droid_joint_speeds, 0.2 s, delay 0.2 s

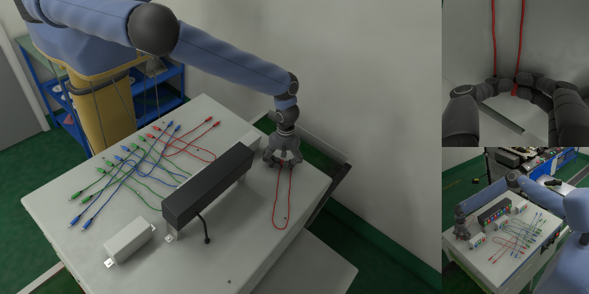R joints 103 -1 -127 71 -51 17 -42, 921 144 5, 14 8 -99, -86 -48 -16, 3, tips 0 -15 159, 15 10 160, -15 12 160. Torso joints 934. Base. Camera 1171 -601 887, -40 54 -74, 74 67 9

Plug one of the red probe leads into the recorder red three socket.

[0.15, 0.00, 0.12, 0.02, -0.21, 0.12, 0.18, 1.00, 0.000, 0.000, 0.000, 0.000, 0.000, 0.000, 0.000, 0.000, 0.000, 0.000, 0.000, 0.000, 0.00]
